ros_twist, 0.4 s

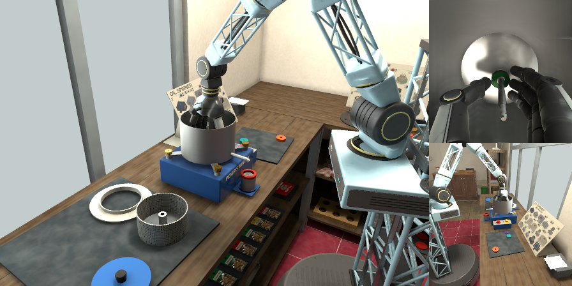R 618 -102 178, 4 -1 -100, 84 -54 4, 37, tips 0 -32 176, 30 28 178, 0 28 178, -30 28 178. Base. Camera 376 1022 755, 17 -87 -46, -98 -20 1

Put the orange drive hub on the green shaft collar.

twist: {linear: {x: 0.001, y: 0.000, z: 0.053}, angular: {x: 0.00, y: 0.00, z: 0.00}}
gripper: {position: 0.036}
thumb: {thumb_x: 0.000, thumb_y: 0.004, thumb_z: -0.001}
index: {index_x: 0.000, index_y: 0.000, index_z: 0.000}
middle: {middle_x: 0.000, middle_y: 0.000, middle_z: 0.000}
ring: {ring_x: 0.000, ring_y: 0.000, ring_z: 0.000}
cmd_vel: {linear: {x: 0.000, y: 0.000}, angular: {z: 0.000}}
